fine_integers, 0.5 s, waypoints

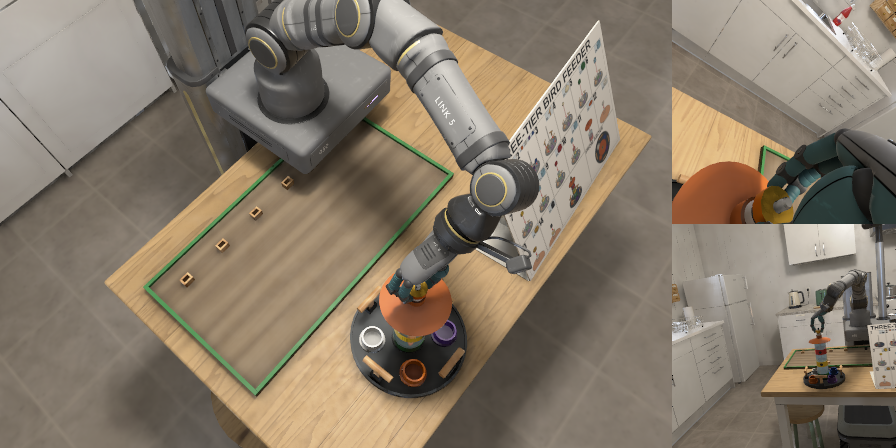R 526 -216 268, 0 0 -100, -45 -89 0, 23, tips 13 22 104, 20 57 105, 5 58 105. Base. Camera 652 -477 1001, -35 32 -88, 76 64 -7
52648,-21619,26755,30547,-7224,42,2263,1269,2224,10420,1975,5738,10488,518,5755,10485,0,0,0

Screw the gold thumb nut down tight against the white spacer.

52656,-21657,26836,30676,-6698,27,895,1297,2321,10417,1968,5840,10493,525,5748,10594,0,-2,0
